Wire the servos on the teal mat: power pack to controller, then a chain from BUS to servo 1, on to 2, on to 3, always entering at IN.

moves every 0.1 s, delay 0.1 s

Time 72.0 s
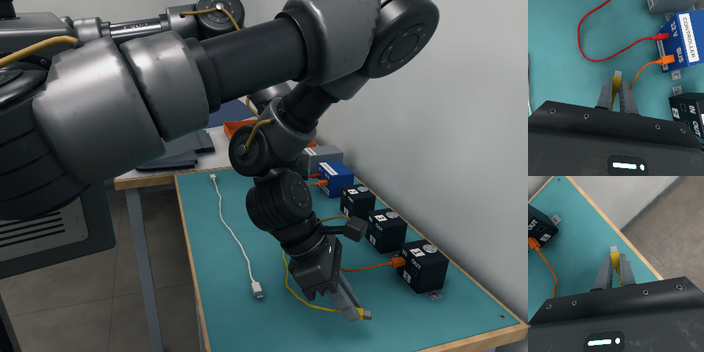C526 R534613367555583487478500402014e530506367 L514615478512583554598500478014e475515468

R515491522501489500500 L513482492500521500500
R515493522500489500500 L512485492500521500500
R515495523500488500500 L512488491500520500500e494491512
R516499524500488500500e510507479 L512492491500520500500e493497517
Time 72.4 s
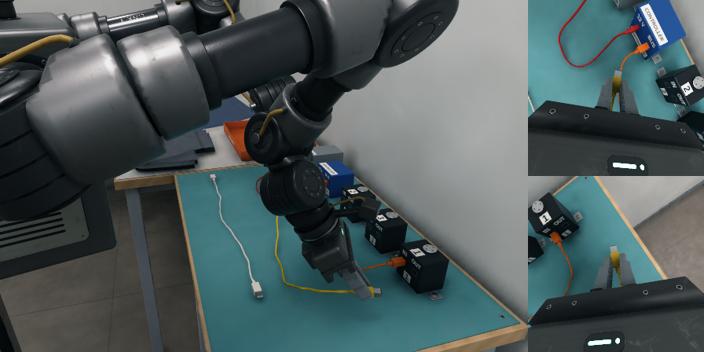C526 R540610375556583495493500400014e531503361 L519609474526583549588501452014e473509472

R518503526501488500500e513515475 L513496491499520500500e493499517
R518508525501490500500e512520479 L513501491500521499500e494503517
R518512524501490500500e511523482 L513504490500521499500e493509520
R517513523501491499500e511527482 L512507490500521500500e493516523
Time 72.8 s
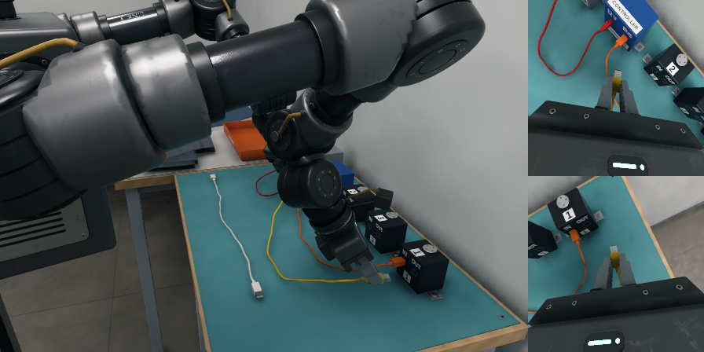C526 R547613385556583504507500400014e535509353 L524609471539583541572500430014e471510479

R516513520500491500500e511529479 L512510490499520500500e492519524
R516511516500492500500e509525478 L512512491500520500500
R516510512500493500500e507521480 L513514490500521499500
R515508509501494500500e506519480 L515513491500520499500
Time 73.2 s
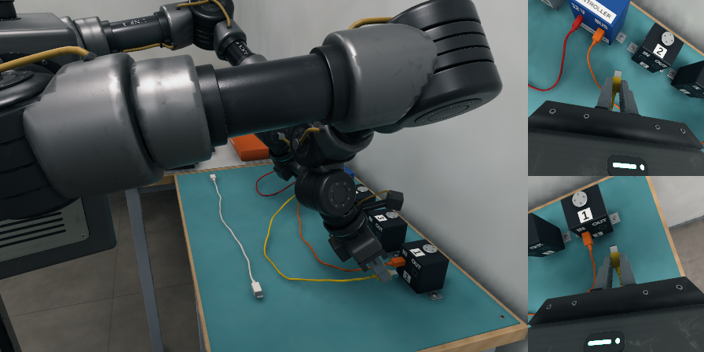C526 R553617391555583509517499401014e539519345 L529613467548583529551500414014e469516486

R514506508501494500500e505519480 L517513493499518500500e494517516
R513505507501495500500e504515483 L522513498499515500500e495522515
R511505506500496500500 L524512501499513500500e496520511
R509504504500497500500 L522509503500510499500
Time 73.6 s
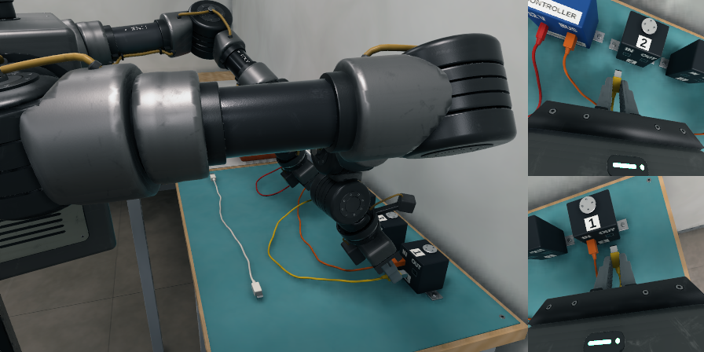C526 R558620394554583513523500403014e540524339 L536618465553583518532500405014e467523490

R506502503500497500500 L517506503500507499500
L510503501
hold
R500500500
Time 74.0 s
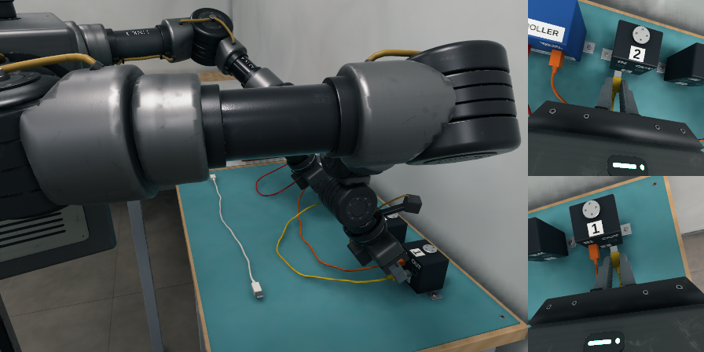C526 R560620394554583515526500403014e540525338 L541620466554583514526500403014e467525491

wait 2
R502500500 L502500500
R504500501 L504500501
R508500502 L508501501
R510500503 L510500503
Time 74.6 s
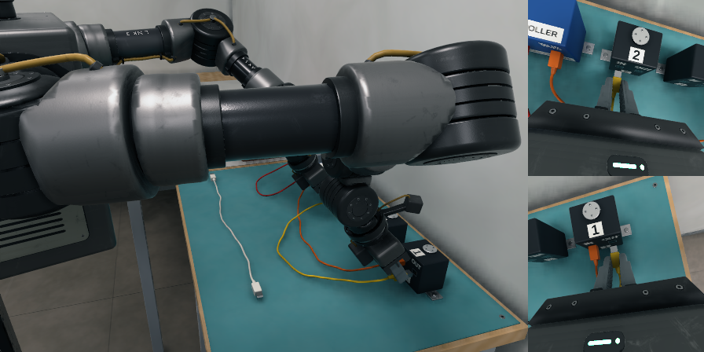C526 R561620395554583514526500403014e540525338 L542620466554583514526500403014e468525490

R512500503 L512500503
R512500503 L512499504
R514501504 L514500504500500500500
R515501504 L514501504
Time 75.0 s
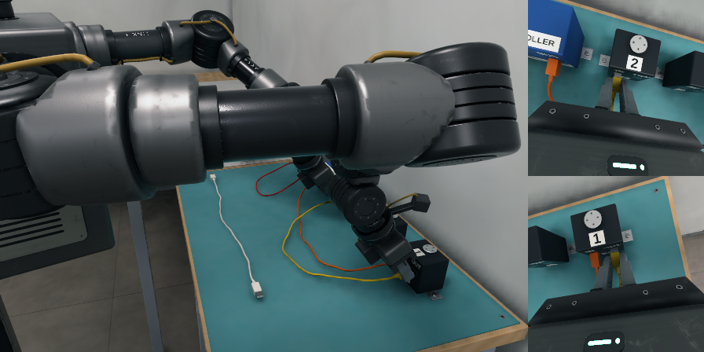C526 R564620395553583514526500404014e540526337 L545620467554583514526500403014e469526488

R514501504 L514501504
L510501503
R505501502 L505501502
R501500500 L501500500
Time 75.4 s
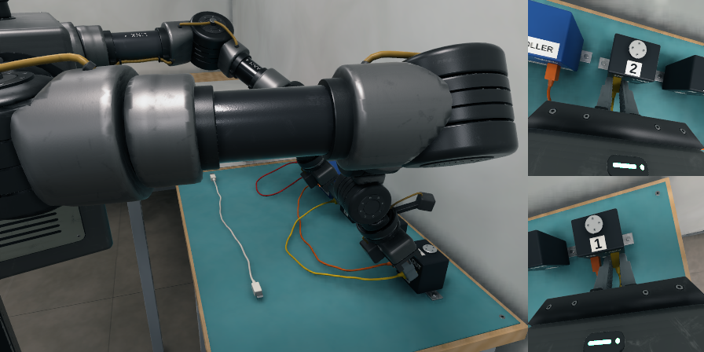C526 R565620396553584514526500404014e540526337 L546620467553584514526500403014e469527487

R499500499 L499500499
R498500499 L497500499
R497500499 L497500500
R498500499
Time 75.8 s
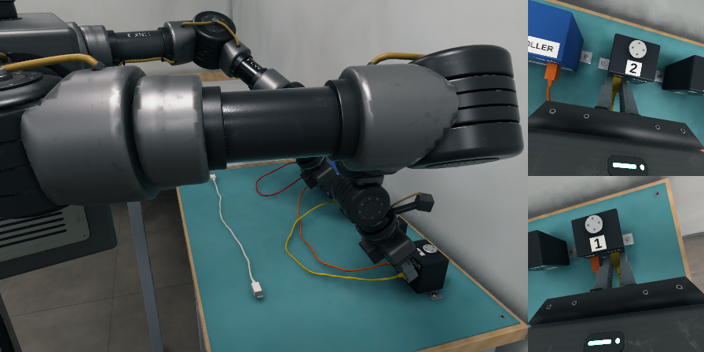C526 R565620396554583515526500403014e540526337 L546620467554583515526500403014e469526489

hold
L498500499
hold
R499499500500500500500
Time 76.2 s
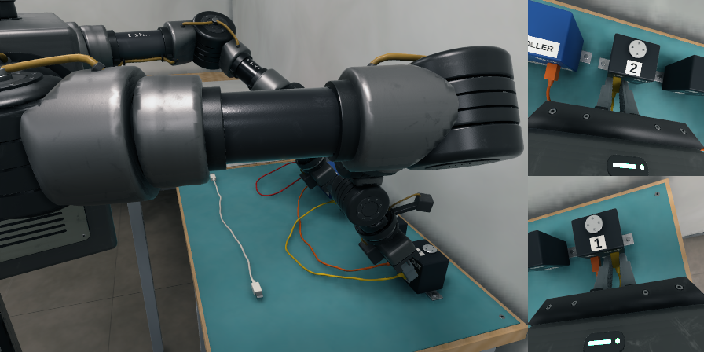C526 R565620396554583515526500403014e540526337 L546620467554583514526500403014e469526489

hold
R499499500
hold
R499499500500500500510 L497500499500500501510
R499499500500500500508 L497500499500500501508
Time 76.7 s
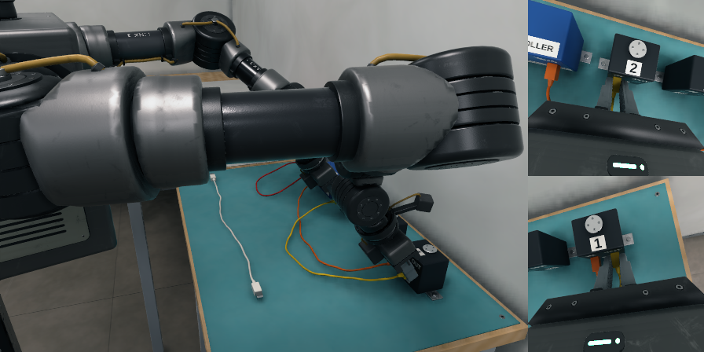C526 R565620396554583515526500403014e540526337 L546620467554583515526500403014e469526489

L498500499500500500500
hold
R498496498500502500500 L499496500500499500500
R494486496500506500500 L495484500500494500500
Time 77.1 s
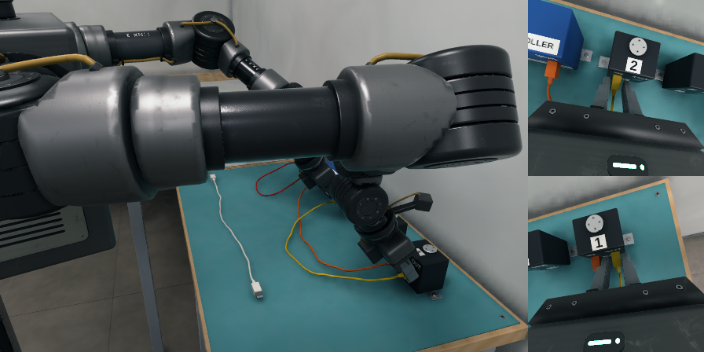C526 R565620396554583515526500403022e540526337 L545620467554583515526500403022e468526489

R488476495500511500500 L488474502500489500500
R480472496500516500500 L478470506500484500500
R475476497499519500500e489472542 L470477513500481500500
R470486499499521500500e484471553 L464487521500479500500
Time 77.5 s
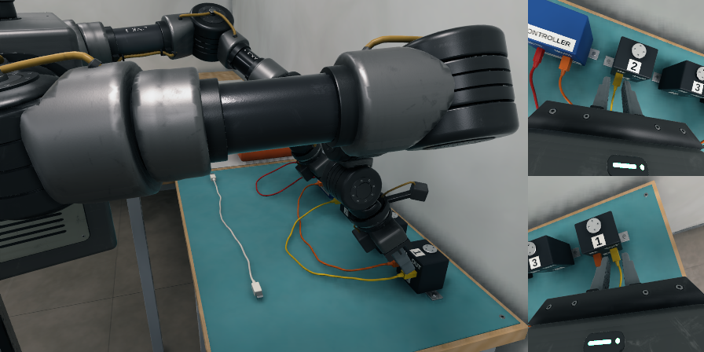C526 R560612394556583507511501401022e539519345 L540611468551583522540500408022e467519490

R468495500499521500503e478472560 L460497526500479501503
R466501501499522500500e475478559 L458502528500479501500
R466502500499522500500e471480558 L457503528500479501500
R465501500500521500500e470484552 L457502527500478501500
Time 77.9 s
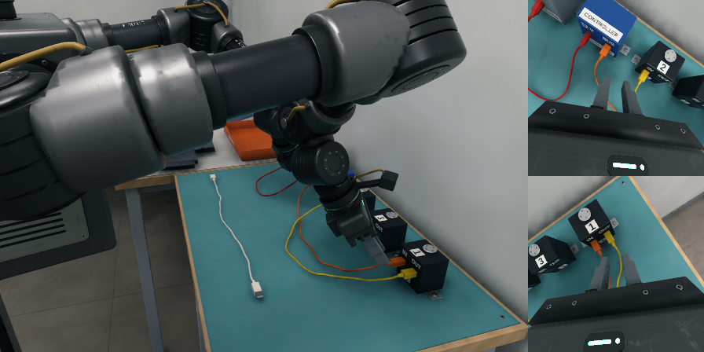C526 R548610395555583491484500401025e530509367 L526610478543583535563499422025e465518494

R465502500500521501500e472489544 L456502527500478501500e494494507
R464502500500521501500e472491540 L456503527500478501500e495489503
R465502500499521501500e475497534 L456503527500479501500e496486502
R464502501499521500500e479501528 L456503527500479501500e496484501
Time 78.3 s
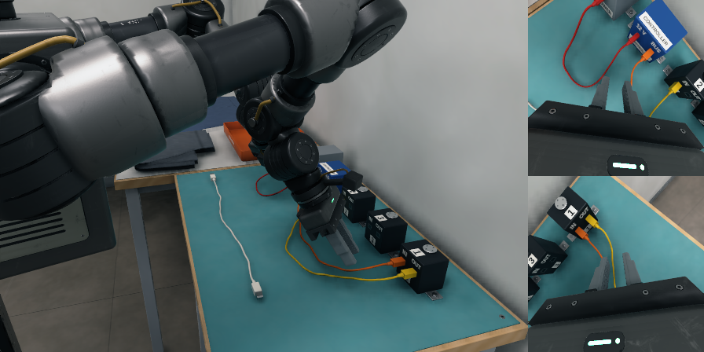C526 R535611395551583477458501409025e520506383 L510611488532583545582499443025e462514497

R464502501500521501503e481503524 L456503527500479501503e494489505
R464502501500521501500e483503521 L456502526500478501500e491492509
R465502501500521501500 L456502526500478501500e491494510
R464502502500521501500e484503517 L456502526500479501500
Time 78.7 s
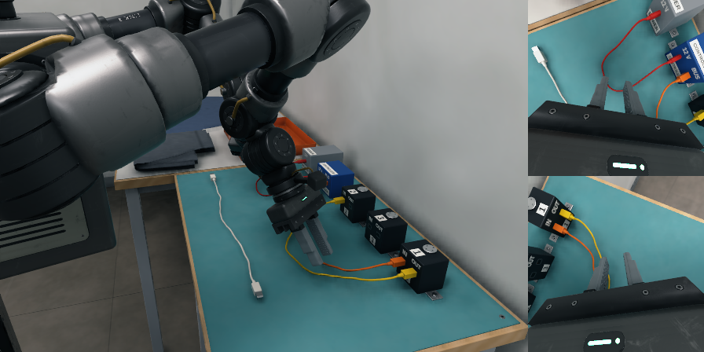C526 R521611395542583464435500424028e514507391 L493611498518584552595500468028e459511500

R464502501500520500500e483500517 L457502525500479501500
R464502501500520500500e486501514 L457502524500479500500
R463502502500521500500e490506511 L456502525500479500500e484497517
R464502502500521501500 L457502524500479500500e482498518
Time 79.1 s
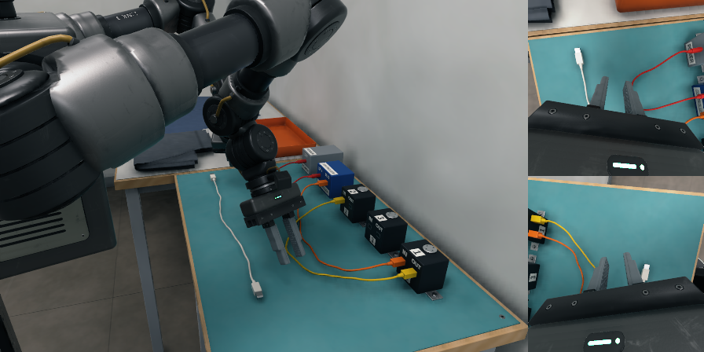C526 R507612396531584455417500444028e509508397 L477612508503584554600500495028e454510506

R466503502500519501503 L460503523500480501503e483498516
R471506501500517501500 L465505519500483501500
R479509501500514500500 L474509514500486501500
R488512500500510500500 L485512508500490500500
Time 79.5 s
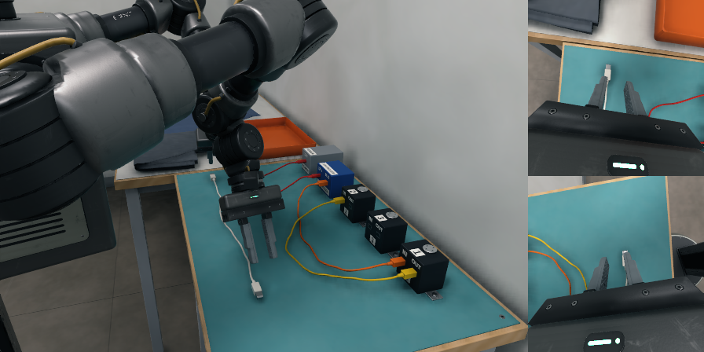C526 R495614397518584449406500466031e508512399 L463614517490584553598500519031e448511512

R495512500 L495512503
R500508499 L499507500500498500500
L500503499
R500500500
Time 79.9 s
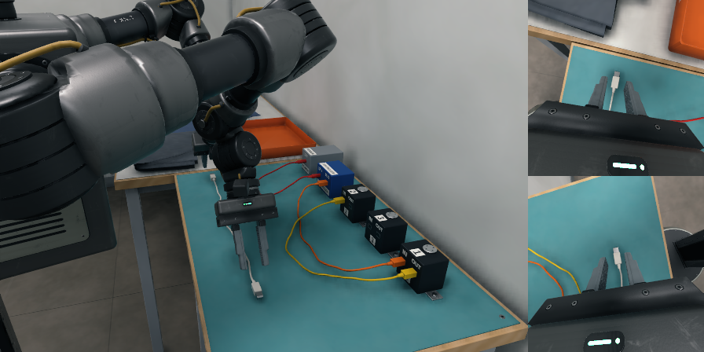C526 R493618397515584447404500472031e508516399 L460618518486584552597500526031e448513513

hold
R500500500500501500497 L500500500500500500497
R501507499 L501506502500500500497
R502515497 L501515504
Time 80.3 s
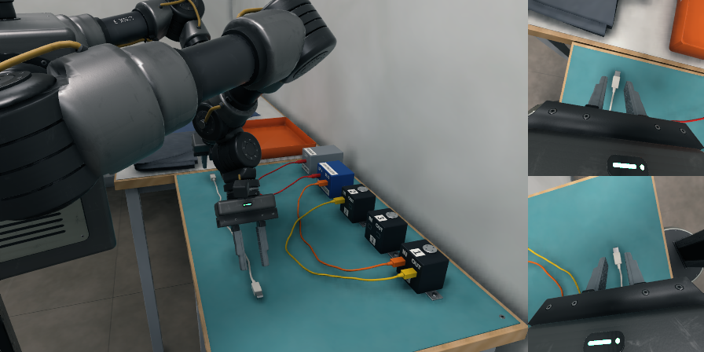C526 R493618397515584447404500473028e508516399 L460618518486584552597500526029e448514513

R502522496500501500500 L500522505
R502524496 L500524505
R501521498500501500500 L500520503
R500515499 L500515501
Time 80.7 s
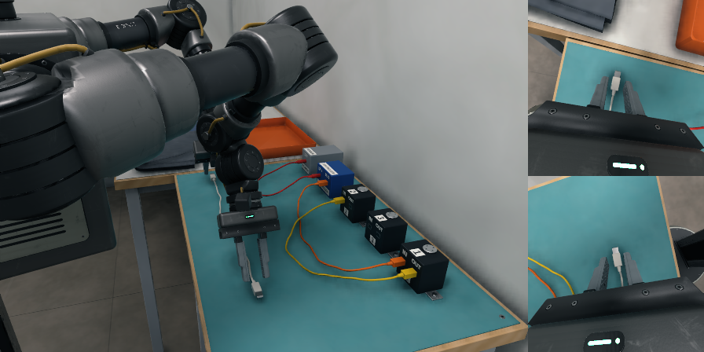C526 R494626396514584447403500474028e509524399 L460626520485584552597500526028e449521513

R499508499 L500508500
R500503500501500500500
hold
R500500500500500500472 L500500499500500500472
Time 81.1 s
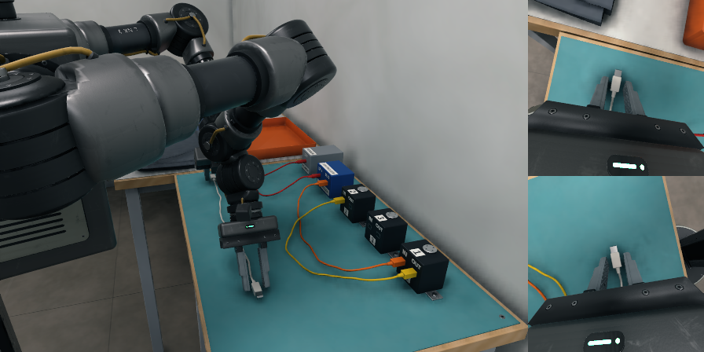C526 R494629396514584447403500474028e509525399 L460629520486584552597500526028e449523513

R500500500500500500500
hold
hold
hold
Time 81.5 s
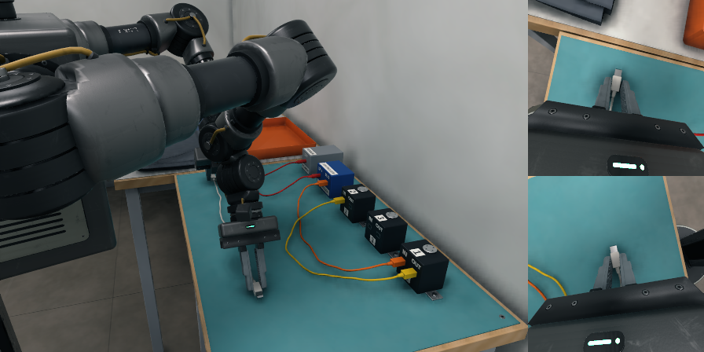C526 R494629396514584447403500474014e509525399 L460629520486584552597500526014e449523513

hold
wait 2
R504491501500496500500 L506490495500505500500
R509481502500491500500 L513480490500510499500
R515473504500485500500e495469501 L523472482500516499500
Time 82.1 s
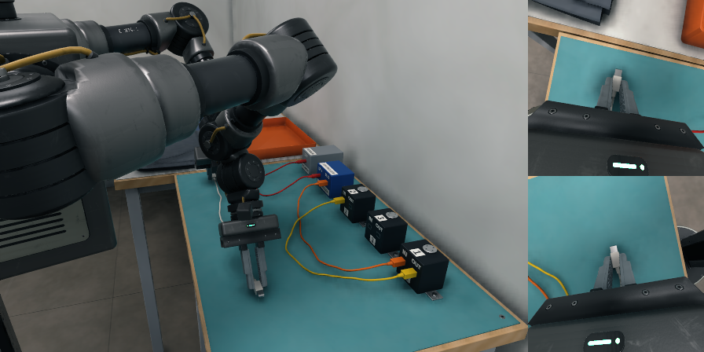C526 R495626397516584448405500470014e509522399 L463626519489584553598500521014e450520512

R519473504500482500500 L528473476500518500500
R522478505500480500500 L534478472500520500500e518480478
R523485506500479500500 L536485471500521500500
R524489507500479500500 L537489470500522500500
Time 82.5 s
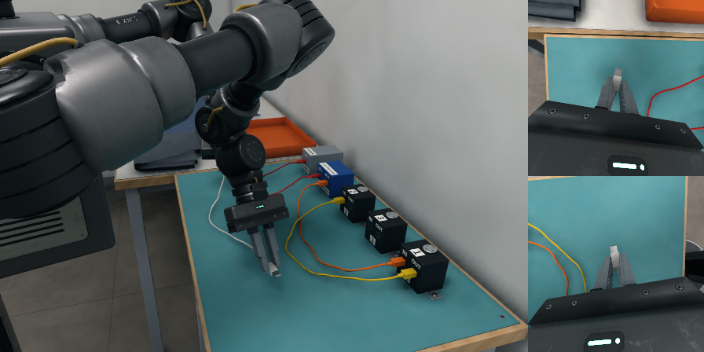C526 R503617398529584454415500447014e507512399 L474617509503584554600500495014e455513505

R524490508500479499500 L537490470500521500500
R524491508500479499500 L537491470500521500500
R524492507500480499500 L537492469500521500500
R524493507500480500500 L538494468500521500500e513493480
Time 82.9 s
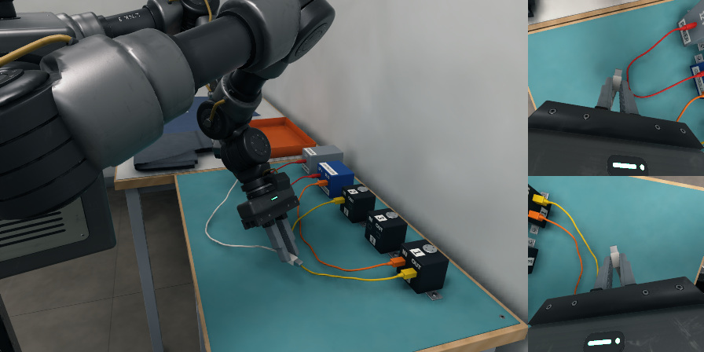C526 R512614401540584463433500426014e507507398 L488614497517584552595500468014e461510498

R523493507500479500500 L538495467500521500500
R523495508500479500500 L538497467500521500500
R522495508500479500500e514497486 L539498466500522499500
R522497508500480500500e517500484 L539501466499522499500
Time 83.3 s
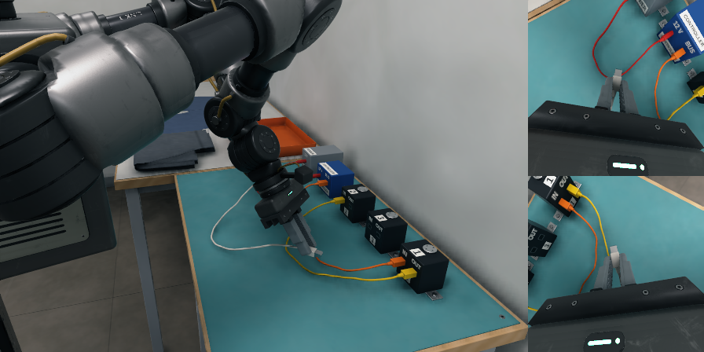C526 R521612404549584475455500411014e509504394 L502612484531584545582500443014e465509491

R522498508500479500500e515498484 L540503465499521499500e507513494
R523499508500479500500e513496485 L540504464500521500500e507517495
R522499508501479500500e517500481 L539505464500521500500e508516492
R520500508501480500500e522505476 L539505465500521499500e509510489
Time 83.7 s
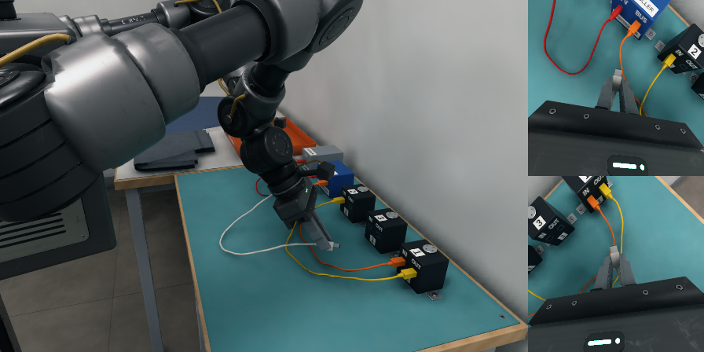C526 R530611407553584489481499402014e515503388 L517614470542584535563501422014e468514487

R520501507501480500500e523506474 L539506465499521499500e508508487
R521501508500480500500e523507472 L539507468500520500500
R520500508500480500500e524509469 L538508474500519500500
R518500507500482500500e525513466 L535509485500517499500
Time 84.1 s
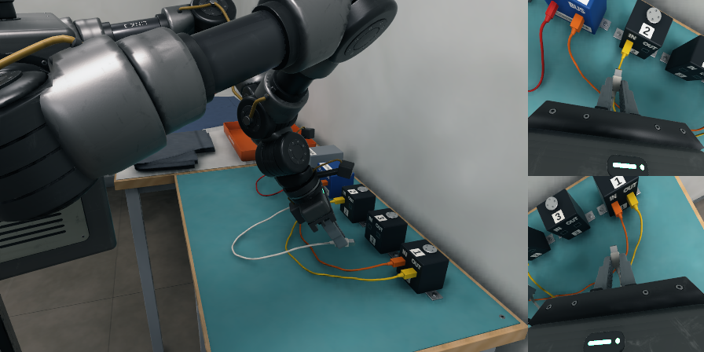C526 R538612410554584504508499400014e524506377 L532616458549584523541501409014e471518481

R515500506501484500500e523514467 L531510495499514499500e499517505
R511501504501488500500e518513473 L525510501499510500500e497521508
R507500503500492500500e512510481 L518507503499506500500e498517507
R503500502500496500500 L509504503
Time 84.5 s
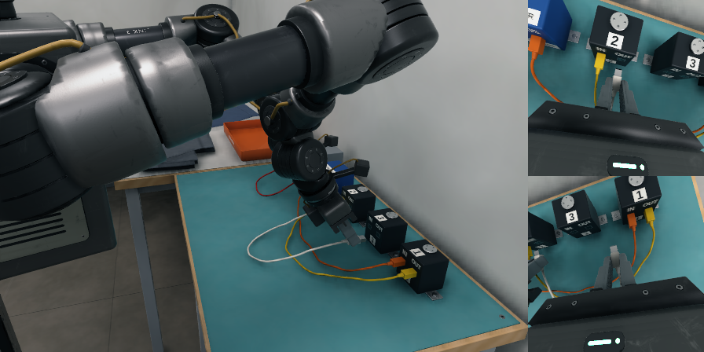C526 R542612411553584513524500403014e531511366 L542620457552584515527500404014e471524483

L503501501500502499500
L500500500
L499500500500500500500
hold
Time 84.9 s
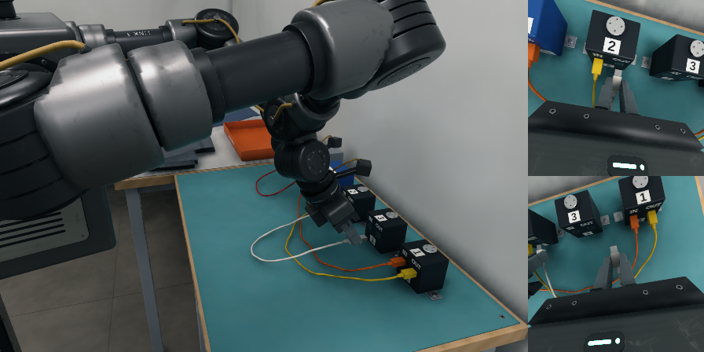C526 R543612412552584514526500403014e531511365 L543620457553584514526500403014e471525483

L500500500
L501500500
L503500501
L506501502
L509500503
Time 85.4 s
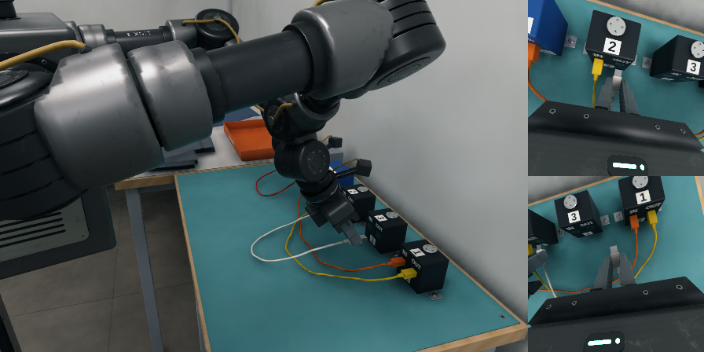C526 R543612412552584514526500403014e531511365 L543620457553584514526500403014e471525483

L511500503
L512499503
L512500504
L514501504
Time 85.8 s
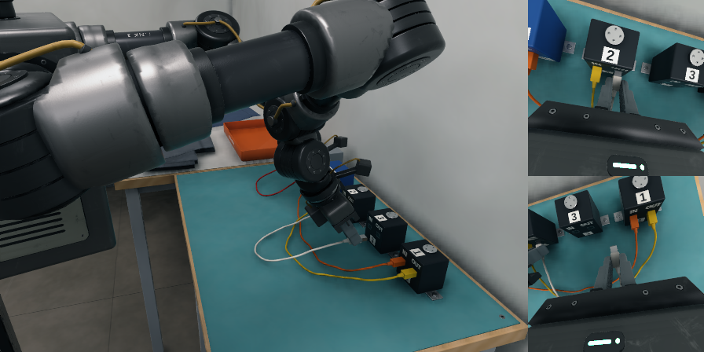C526 R542612412553584514526500403014e531511366 L547620458552584514526500403014e472526481

L513501504
L511501504
R502501500 L507501502
L503500501
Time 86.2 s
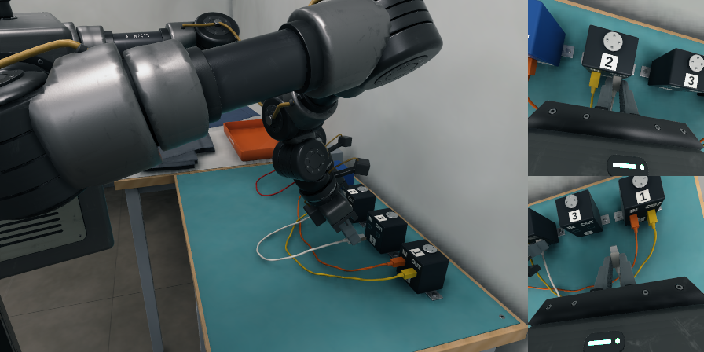C526 R542611412553584514526500403014e531511366 L548620458551585514526500403014e472527480

L500500500
L498500500
L498500499
L498500499
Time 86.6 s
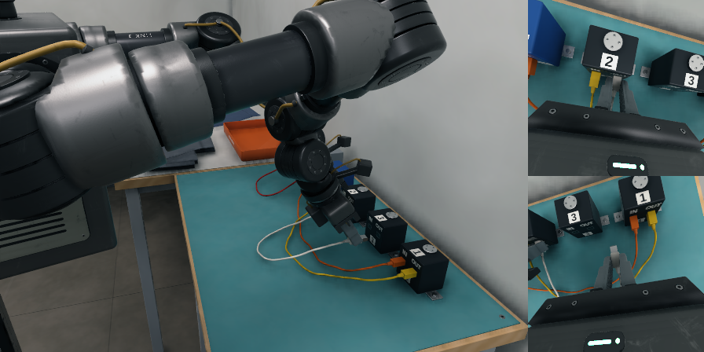C526 R543612411552584514526500403014e532511365 L548620458553584514526500403014e472526481

L498500499
R499500501 L498500500
hold
L498500500500500500510
L498500500500500501508
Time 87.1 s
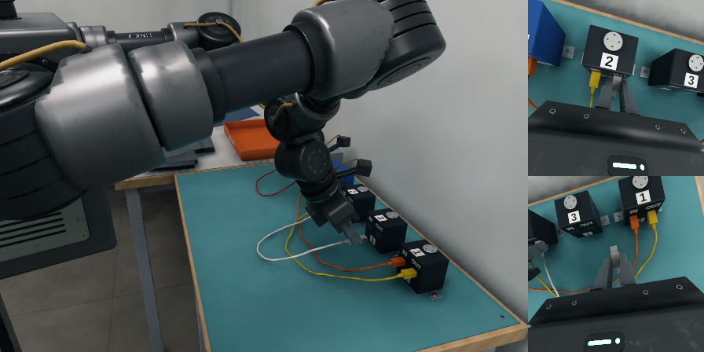C526 R543612412552584514525500403014e531511366 L548620458553584514526500403014e472526481

hold
hold
L498498500
L496490499
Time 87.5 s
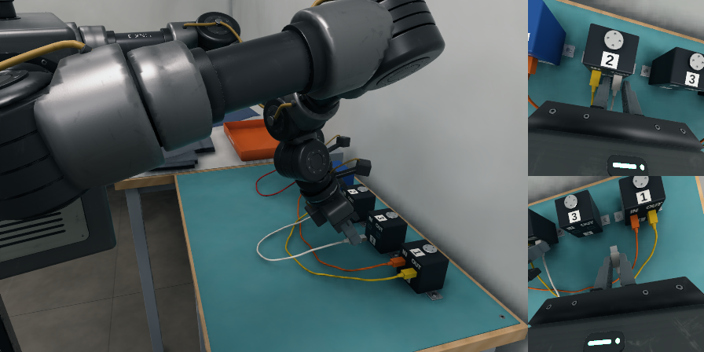C526 R542612412552584514526500403014e531511366 L548620458552584514526500403022e472526481

R500500501 L492479499
R498503513 L482470502
R495506527 L470468508500500500505
R493511543 L461475515e479470529
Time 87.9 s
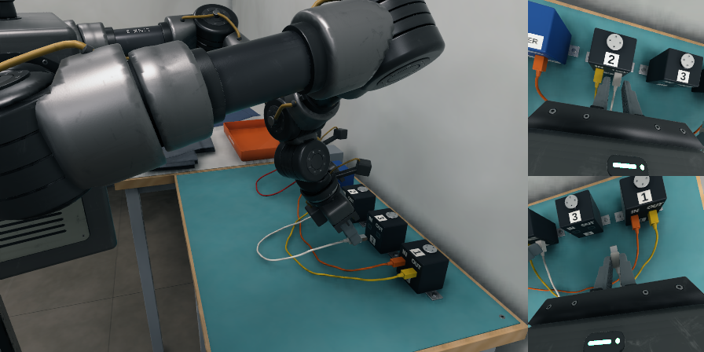C526 R542613414552584514526500403014e530513369 L543612458552584514526500403022e469518487

R496513550 L458485520500500500506
R506515544 L460492520
R517513530 L467495517
R522511516 L476497512
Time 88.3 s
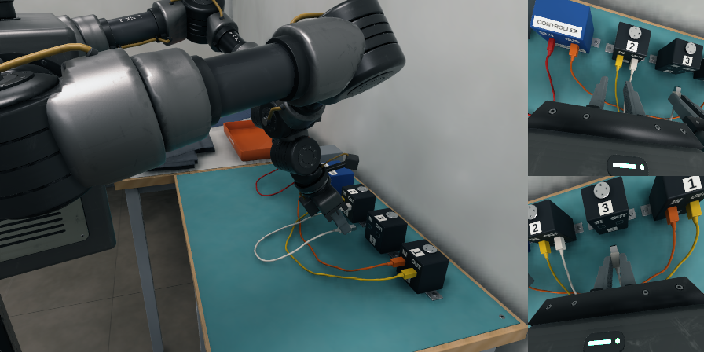C526 R543617431552584513525499403014e525520380 L528606466553584514526500403029e461511497

R519508508 L484498507
R511504503 L491498504
hold
hold
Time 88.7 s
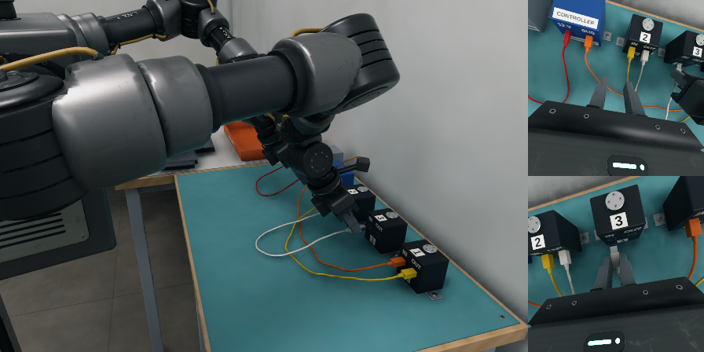C526 R549620434552584514526500403014e526522380 L523605469553584514526500403029e458510501

R500500500 L500500500
L500500500
hold
R501500500 L500500500
